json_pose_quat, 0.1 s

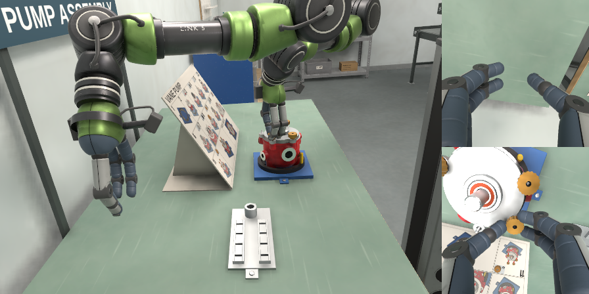R 374 140 978, 0 1 -100, -51 86 1, 14, tips 0 -19 144, 12 12 145, -12 13 146. L 560 586 1053, 0 0 -100, -27 96 0, 30, tips 0 24 145, 12 -23 147, -12 -23 146. Base. Camera 280 959 1319, 26 -87 -41, -97 -24 -9
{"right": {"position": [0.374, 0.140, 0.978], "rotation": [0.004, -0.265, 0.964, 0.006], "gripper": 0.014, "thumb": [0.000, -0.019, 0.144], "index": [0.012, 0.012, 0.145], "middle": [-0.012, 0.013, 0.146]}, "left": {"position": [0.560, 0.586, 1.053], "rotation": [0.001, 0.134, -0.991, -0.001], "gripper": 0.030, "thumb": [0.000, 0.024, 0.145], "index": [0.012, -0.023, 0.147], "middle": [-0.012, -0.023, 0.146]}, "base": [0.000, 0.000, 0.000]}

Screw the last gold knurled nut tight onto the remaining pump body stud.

{"right": {"position": [0.374, 0.139, 0.978], "rotation": [0.003, -0.424, 0.906, 0.001], "gripper": 0.016, "thumb": [0.000, -0.020, 0.144], "index": [0.012, 0.013, 0.145], "middle": [-0.012, 0.015, 0.146]}}
